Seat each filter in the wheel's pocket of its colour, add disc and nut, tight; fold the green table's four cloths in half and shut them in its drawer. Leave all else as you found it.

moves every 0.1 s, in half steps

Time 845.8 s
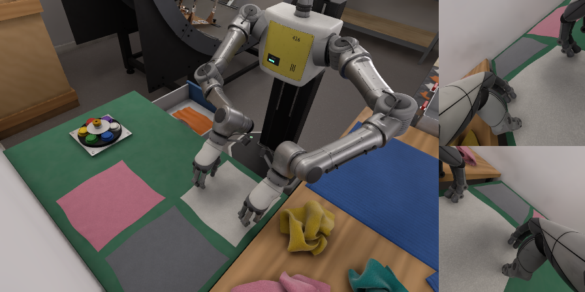C546 R500689393499600499436498423046t513519634i525582635m507582635r489543571e498652501 L536689360499600499569502572046t513480634i526418635m507419635r489457571e635616405

hold
R500498503 L500498503
R500502503 L500502503
R500508503 L500508503
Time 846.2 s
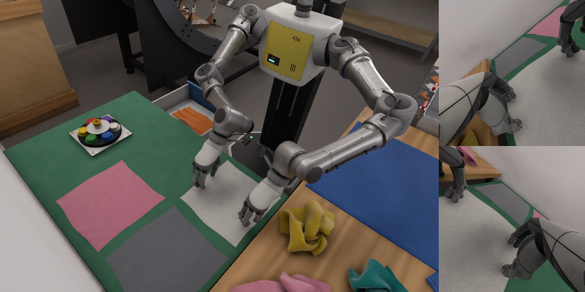C546 R500689393499600499436498423047t513519634i525582635m507583635r489543571e498652501 L537689360499600499569502572047t513481634i526418635m507418635r489457571e635616405

R500508503 L500508503
R500506503 L500506503
R500504503 L500504503
R500504503 L500504503
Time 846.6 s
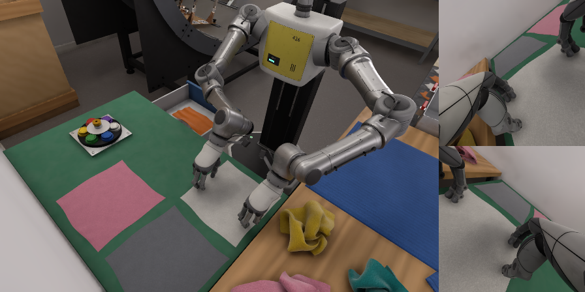C546 R500691393499600499436498423047t513519634i525582635m507583635r489543571e499653501 L537691360499600499569502572047t513481634i526418635m507418635r489457571e635617405

R500506503
hold
hold
Rt500502500 Lt500497500m500501500
Rt501507499i500498500m500497499r500500499 Lt501493499i499503500m500503499r500500499
